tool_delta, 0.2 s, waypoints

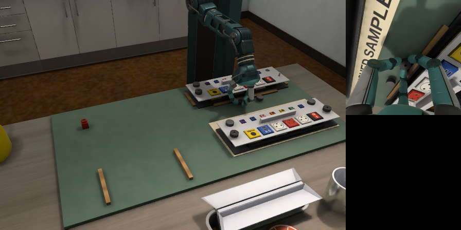R 260 679 971, 0 100 0, -34 0 94, 21, tips 0 -13 149, 18 11 152, -19 11 152. Base. Camera 1457, 0 61 79, 100 1 0

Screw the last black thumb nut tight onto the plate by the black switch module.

R500500499500500500485t500508496i481488489m519489489 B500500500
